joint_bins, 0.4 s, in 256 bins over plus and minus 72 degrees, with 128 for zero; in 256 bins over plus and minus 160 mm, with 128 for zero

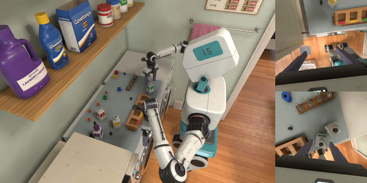R joints 107 56 -103 105 -81 89 -101, 448 -281 124, 0 0 -100, -53 -85 0, 75. L joints 140 69 -109 129 121 -101 60, 300 279 239, 0 0 -100, 0 -100 0, 128. Torso joints 362. Base. Camera 175 797 1121, 24 -66 -71, -95 -33 -1

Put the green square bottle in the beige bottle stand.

122 128 126 129 123 122 129 150 128 128 128 128 128 128 128 255 128 128 128 128
